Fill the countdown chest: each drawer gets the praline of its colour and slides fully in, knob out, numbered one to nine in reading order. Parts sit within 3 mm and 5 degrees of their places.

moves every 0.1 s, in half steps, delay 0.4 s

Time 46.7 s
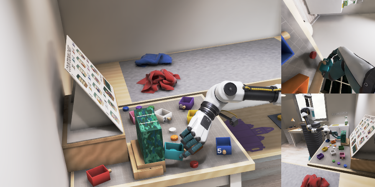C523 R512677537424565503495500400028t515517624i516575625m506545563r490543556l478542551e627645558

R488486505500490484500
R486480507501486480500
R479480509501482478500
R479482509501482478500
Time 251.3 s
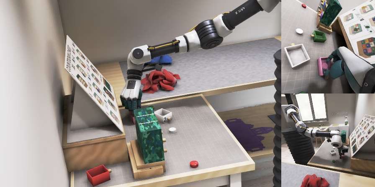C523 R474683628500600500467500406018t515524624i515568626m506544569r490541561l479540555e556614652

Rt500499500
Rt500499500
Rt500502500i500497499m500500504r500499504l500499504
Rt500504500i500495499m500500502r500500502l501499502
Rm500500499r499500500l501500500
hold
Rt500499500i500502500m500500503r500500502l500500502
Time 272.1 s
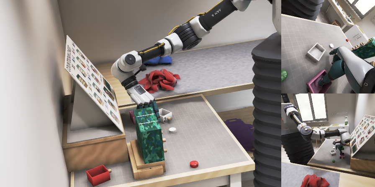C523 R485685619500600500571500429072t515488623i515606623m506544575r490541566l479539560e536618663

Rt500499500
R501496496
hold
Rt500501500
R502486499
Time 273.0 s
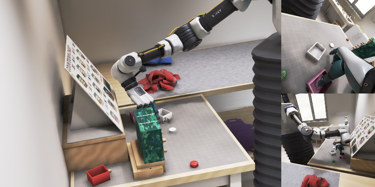C523 R485685618500600501571500429073t515487623i515606623m506544575r490541566l479539560e536618663

hold
R502496499
R502496499
hold
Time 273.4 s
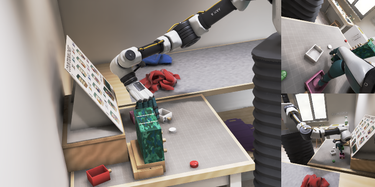C523 R485678618500600500571501430072t515488623i515606623m506544575r490541566l479539560e535614667

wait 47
R502506500
R500516502
R502528500
R502530500
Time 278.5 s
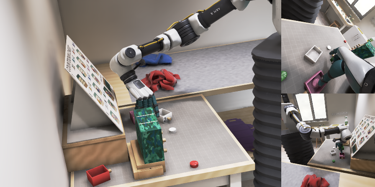C523 R485678618500600500571500429072t515488623i515606623m506544575r490541566l479539560e535614667

R502524499
R502512500
hold
hold
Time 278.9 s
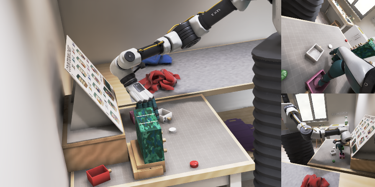C523 R485684618500600500571500429072t515488623i515606623m506544575r490541566l479539560e535617664

R502496499
hold
hold
R505496497
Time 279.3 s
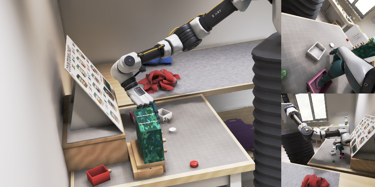C523 R485685618500600501571501430072t515488623i515606623m506544575r490541566l479539560e536618663

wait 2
R502486500
R502472500
R502460499
R504460499
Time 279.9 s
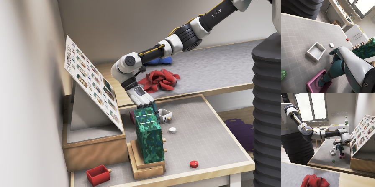C523 R485685618500600501571501429072t515488623i515606623m506544575r490541566l479539560e536618663

R504470501
hold
hold
R502498499
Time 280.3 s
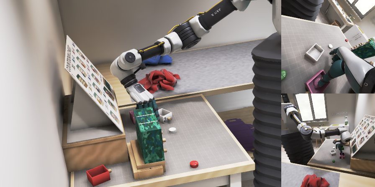C523 R485679618500600501571501429072t515488623i515606623m506544575r490541566l479539560e535615666

hold
hold
hold
hold
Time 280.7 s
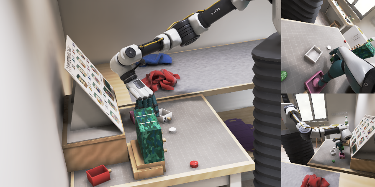C523 R485678618500600500571500429072t515488623i515606623m506544575r490541566l479539560e535614667

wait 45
R501496502500502500500t500503501i500497501
R499494504500506500500
R496490509500512500500
R495488513498518500500t499500500i500497501
R492488516500522500500
R492488516500522500500t500505501i500495501
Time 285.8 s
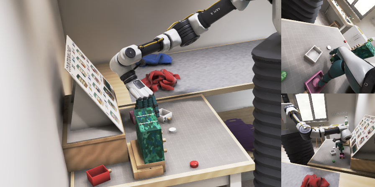C523 R485678618500600500570500429070t515489623i515604624m506544575r490541566l479539560e534613668

R492488516500522500500t500506502i500494502m500500499l500500499
R492488516500522500500t500506501i500495500l501500500
R492488516500524500500t500503500
R492488516500524502500
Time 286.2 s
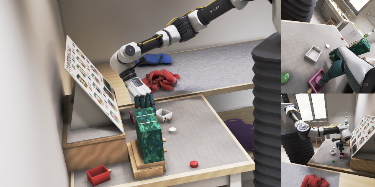C523 R483676621500600500560500420068t514490623i515601625m506544575r490541566l479539560e534609673

R493486519500522502500t500502499i500498499m500500501
R493486519500522500500t500504500i500496500
R492488515498522500500t500505500
R493490513498520500500t500502500i500497500
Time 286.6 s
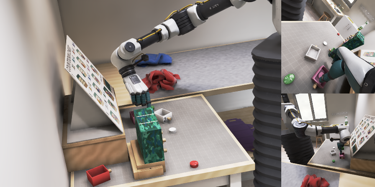C523 R481674624501600500547500412057t515497625i515595626m506544574r490541566l479539560e534601679

R495492511500514500500t500504500i500495500m500500497r500500498l500500498
R498492508500510500500t500502500i500498500m500500499r500499500l499500500
Rt500505500i500496500m500500498r500500499l500500498
Rt500501500i500502500m500500501r500500501l500500501
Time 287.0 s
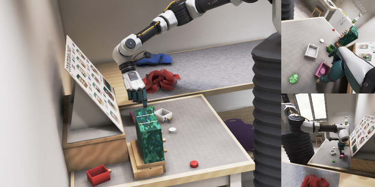C523 R478672628500600499531499405051t515501624i515591625m506544575r490541566l479539560e533592684

Rr500500501
hold
hold
hold
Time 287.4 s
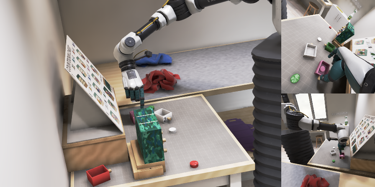C523 R477672629500600499526499404046t515505624i515587625m506544573r490540565l479539558e532589684

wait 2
R504512501502500500500
R504530501
R504546499
R504550499
R504540499
